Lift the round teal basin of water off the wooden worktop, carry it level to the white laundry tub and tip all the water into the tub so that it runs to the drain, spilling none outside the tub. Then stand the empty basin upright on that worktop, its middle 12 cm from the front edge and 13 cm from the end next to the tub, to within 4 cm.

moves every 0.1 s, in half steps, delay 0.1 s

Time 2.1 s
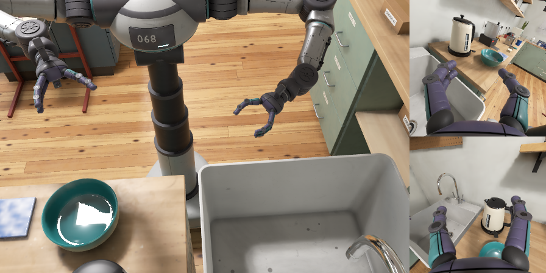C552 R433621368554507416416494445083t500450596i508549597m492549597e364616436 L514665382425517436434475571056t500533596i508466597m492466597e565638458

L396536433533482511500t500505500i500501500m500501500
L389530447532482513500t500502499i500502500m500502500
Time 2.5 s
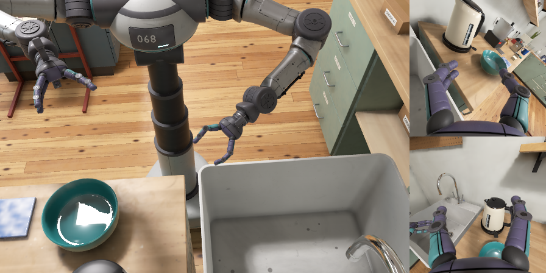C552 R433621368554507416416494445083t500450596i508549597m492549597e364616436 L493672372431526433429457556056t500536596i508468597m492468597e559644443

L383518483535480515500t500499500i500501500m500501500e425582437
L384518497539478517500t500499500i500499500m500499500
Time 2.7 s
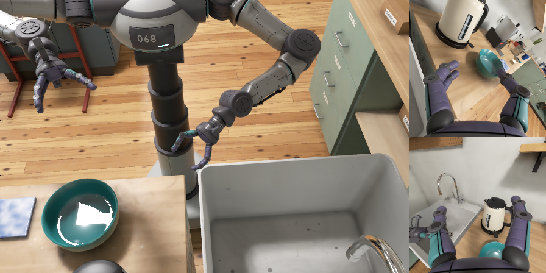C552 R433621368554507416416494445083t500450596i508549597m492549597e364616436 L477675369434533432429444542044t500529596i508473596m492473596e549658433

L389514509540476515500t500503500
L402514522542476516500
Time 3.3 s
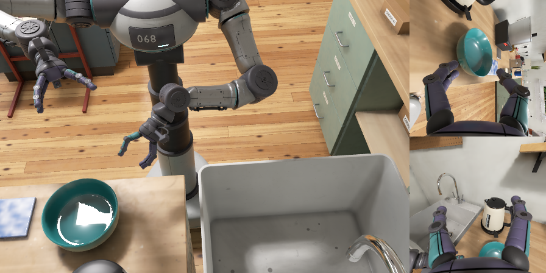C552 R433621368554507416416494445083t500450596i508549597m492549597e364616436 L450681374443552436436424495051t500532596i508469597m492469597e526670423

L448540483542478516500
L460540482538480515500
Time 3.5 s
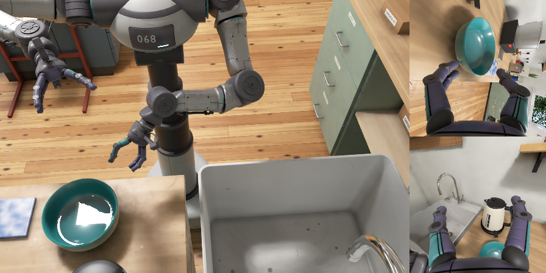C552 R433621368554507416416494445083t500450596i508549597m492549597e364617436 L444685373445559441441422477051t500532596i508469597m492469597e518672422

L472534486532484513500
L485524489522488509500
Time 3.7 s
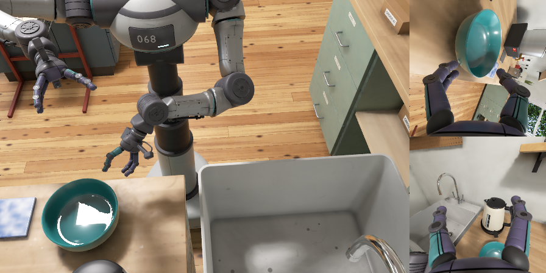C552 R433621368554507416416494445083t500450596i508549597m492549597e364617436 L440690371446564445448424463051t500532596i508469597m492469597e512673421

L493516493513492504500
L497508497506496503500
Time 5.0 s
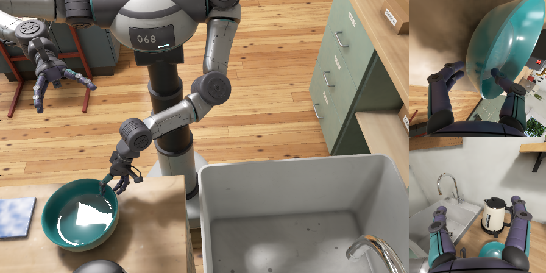C552 R433621368554507416416494445083t500450596i508549597m492549597e364617436 L434707366455578457444438445035t500523596i508477597m492477597e497671420

L491538492t500495500i500505500m500505500
L496524496t500495500i500505500m500505500
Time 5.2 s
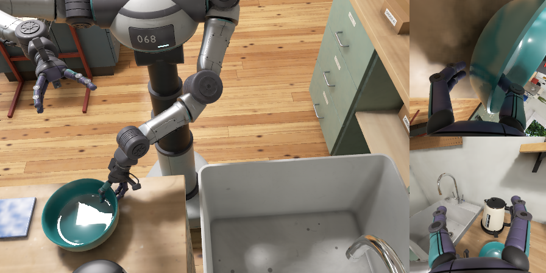C552 R433621368554507416416494445083t500450596i508549597m492549597e364617436 L432712365456580458443440444029t500520596i508480597m492480597e492670420

L499512499t500495500i500505500m500505500
Lt500495500i500505500m500505500
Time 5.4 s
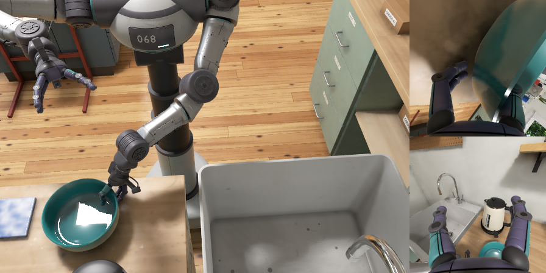C552 R433621368554507416416494445083t500450596i508549597m492549597e364617436 L432714364456580458443439444024t500518596i508482597m492482597e490669421

Lt500501500i500505500m500505500
Lt500502500i500505500m500505500
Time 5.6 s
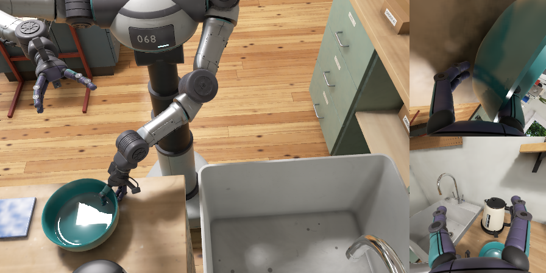C552 R433621368554507416416494445083t500450596i508549597m492549597e364617436 L432714364456580458443440444019t500515596i508485597m492485597e489669421

Lt500502500i500505500m500505500
Li500505500m500505500
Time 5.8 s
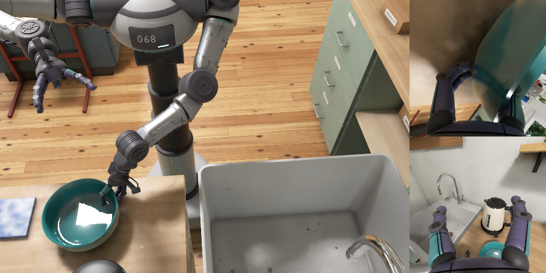C552 R433621368554507416416494445083t500450596i508549597m492549597e364617436 L432714364457580458443440444018t500517596i508488597m492488597e489669421

Li500505500m500505500
Li500505500m500505500
Li500505500m500505500
Li500505500m500501500
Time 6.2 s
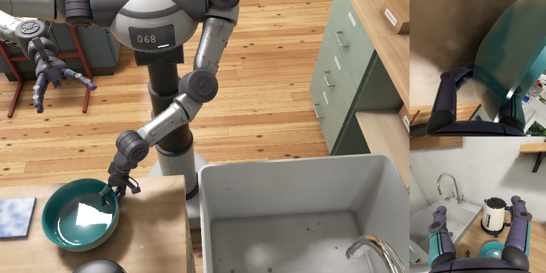C552 R433621368554507416416494445083t500450596i508549597m492549597e364617436 L432714364457580458443440444014t500517596i508493597m492492597e489669421

Lt500493498i500505498m500505498
Lt500481492i500513493m500514493
Lt500473484i500520486m500522486
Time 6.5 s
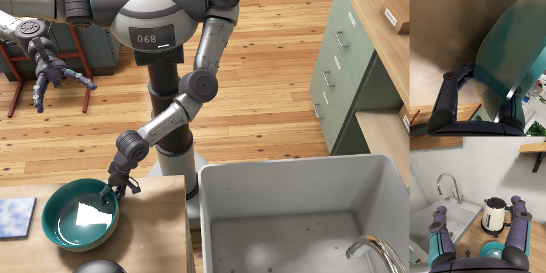C552 R433621368554507416416494445083t500450596i508549597m492549597e364617436 L432714364457580458443440444012t500517596i508494598m492492597e489669421

L500500500t500475484i500523485m500524485
Lt500483489i500523485m500524485
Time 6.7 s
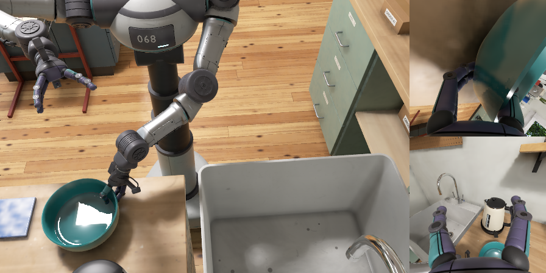C552 R433621368554507416416494445083t500450596i508549597m492549597e364617436 L432714364457580458443440444000t500505591i508495597m492494597e489669421

hold
hold
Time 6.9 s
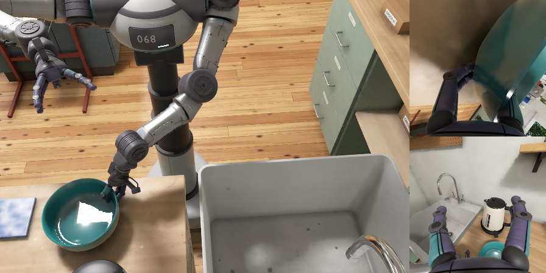C552 R433621368554507416416494445083t500450596i508549597m492549597e364617436 L432714364457580459443440444000t500504591i508495596m492494597e489669421

L500494500i500523485
L500488500
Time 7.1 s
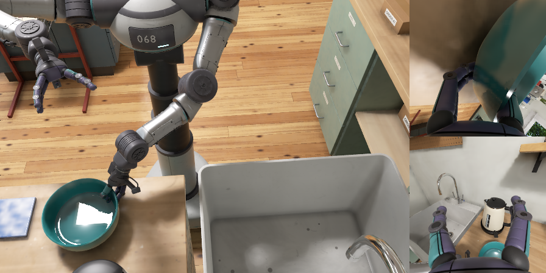C552 R433621368554507416416494445083t500450596i508549597m492549597e364617436 L432714364457580459442441444000t500504591i508495597m492494597e489669421

L500476500
L500464500
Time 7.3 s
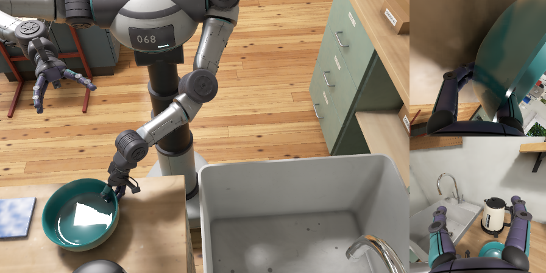C552 R433621368554507416416494445083t500450596i508549597m492549597e364617436 L432714364458581459442441444000t500503591i508494597m492494597e489669420

L499460499i500525484m500526484
L500456500
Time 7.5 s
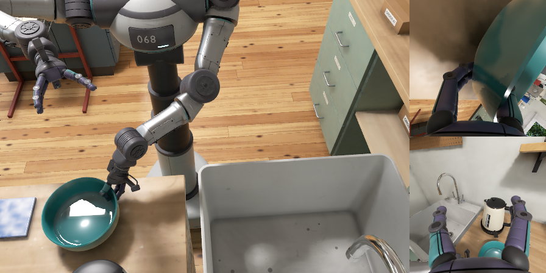C552 R433621368554507416416494445083t500450596i508549597m492549597e364617436 L432711364458581459442441444000t500503591i508493597m492493597e491668420

L501464501
L501476501
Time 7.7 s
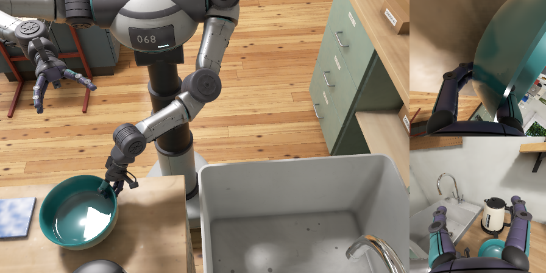C552 R433621368554507416416494445083t500450596i508549597m492549597e364617436 L432707364458581459442441443000t500502591i508493598m492493598e492667419

hold
hold
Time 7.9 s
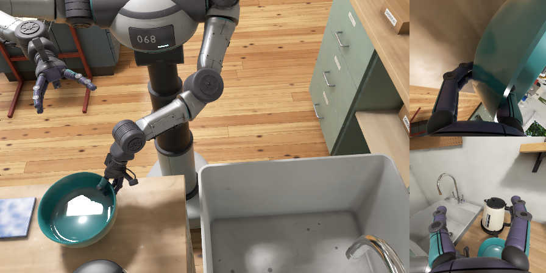C552 R433621368554507416416494445083t500450596i508549597m492549597e364617436 L432704364457581459442441444000t500503591i508493598m492493598e493667418

hold
L506496503496502502500e506510505
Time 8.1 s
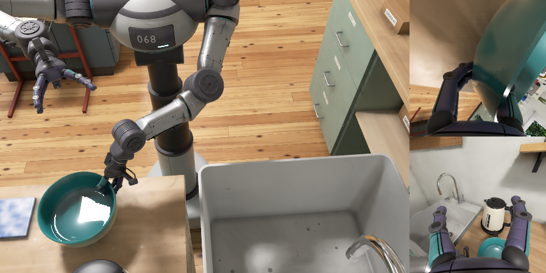C552 R433621368554507416416494445083t500450596i508549597m492549597e364617436 L432704364457581459442441444000t500503591i508493598m492493598e493667418

L514496505
L530494508496504502500
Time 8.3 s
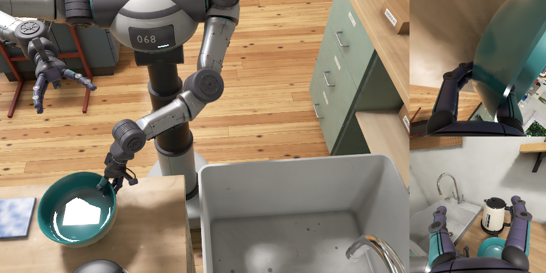C552 R433621368554507416416494445083t500450596i508549597m492549597e364616436 L432704365457581459442441444000t500503591i508493598m492493598e493667419

L545496513493504502500
L562496518493506502500
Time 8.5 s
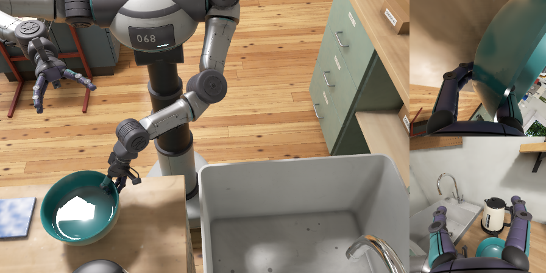C552 R433621368554507416416494445083t500450596i508549597m492549597e364616436 L436704366457581459441441445000t500503591i508493598m492493598e499670419

L575496522493506502500
L586494524
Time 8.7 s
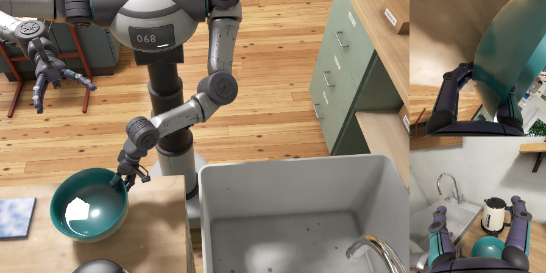C552 R433621368554507416416494445083t500450596i508549597m492549597e364616436 L441704367457580459440440447000t500503591i508493598m492493598e504671419

L593494528
L598494529e592514538
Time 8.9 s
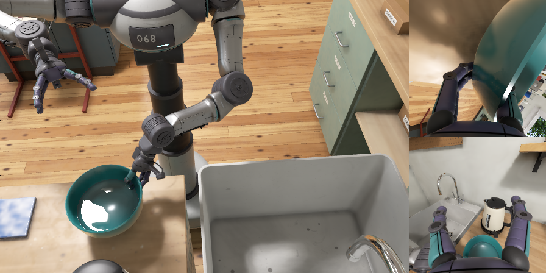C552 R433621368554507416416494445083t500450596i508549597m492549597e364616436 L451704369456580458439440449000t500502591i508493598m492493598e513672421

L599496531
L598496529496498502500
